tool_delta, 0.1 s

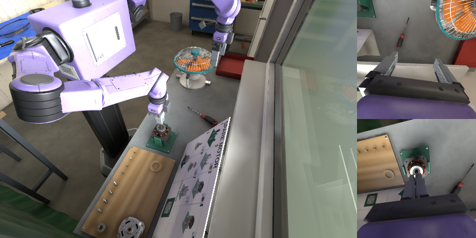R -75 606 511, 0 100 0, 33 0 94, 7. L 183 445 749, 0 100 0, 46 0 89, 94. Base. Camera 755, 1 76 65, 100 -1 0

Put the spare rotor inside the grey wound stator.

R500500505500500500493 L500500500 B500500500
